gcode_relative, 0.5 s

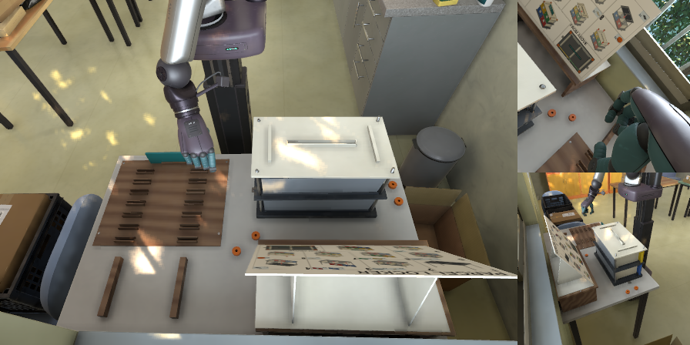R 455 37 299, 0 0 -100, 93 36 0, 18, tips 17 24 106, 17 69 108, 6 44 74, -10 40 66, -21 39 59. Base. Camera 921 216 917, -57 -7 -82, -3 100 -6

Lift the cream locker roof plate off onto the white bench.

G91 G1 X-37.9 Y112.5 Z-1.0 A0.0 B0.0 C-8.1 S17.5
M100 (thumb) -0.3 -0.8 1.5
M100 (index) -0.5 3.8 0.5
M100 (middle) 0.0 0.0 1.9
